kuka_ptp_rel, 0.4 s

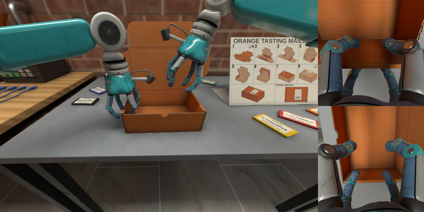R joints 64 30 -47 88 77 -89 106, 492 -62 923, 0 34 -94, 71 -66 -24, 64, tips 0 -39 123, 38 0 123, 0 39 123, -39 0 123. L joints 59 30 -56 93 64 -97 112, 458 109 839, 1 -2 -100, -69 -73 1, 50, tips 0 32 123, 31 0 123, 0 -32 123, -32 0 123. Torso joints 432. Base. Head 0 33. Camera 166 0 1045, 84 0 -54, 0 -100 0

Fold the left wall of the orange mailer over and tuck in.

R: PTP_REL {A1 0.01, A2 -0.01, A3 -0.01, A4 0.05, A5 -0.02, A6 -0.01, A7 0.06}
R: GRIP(64.4)
L: PTP_REL {A1 5.07, A2 -0.45, A3 3.06, A4 -3.68, A5 3.47, A6 -3.56, A7 -2.04}
L: GRIP(49.0)
L: SET_thumb({thumb_x 0.0, thumb_y -0.9, thumb_z -0.1})
